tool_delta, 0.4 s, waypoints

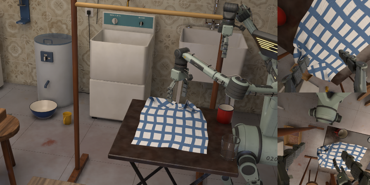R 482 566 1767, 0 100 0, -17 0 -99, 116. L 243 772 1630, 0 100 0, -73 0 -69, 100. Camera 1664, 2 42 91, 100 -6 0

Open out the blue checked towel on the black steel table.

R500500500500500500500 L575593500500500552500
